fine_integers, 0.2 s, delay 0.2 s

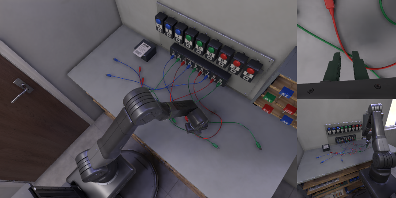R 552 -243 45, 4 -1 -100, 81 -59 4, 20. Base. Camera 229 -345 1145, 25 37 -90, 66 -74 -12
55175,-24278,4501,27763,14063,491,2006,0,0,0

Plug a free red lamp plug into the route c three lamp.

55233,-23870,5508,28443,14365,1743,3006,-2,1,-2
